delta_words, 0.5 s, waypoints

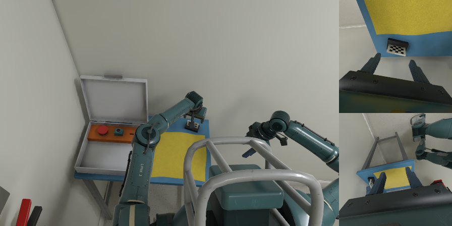R 341 868 512, -34 94 1, -5 -1 -100, 54. L 148 943 726, 12 95 27, -93 1 36, 78. Base. Camera 1034, 2 78 63, 100 -3 0

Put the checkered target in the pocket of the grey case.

L right 1 down 43 away 4 tipaway 0 B500500500
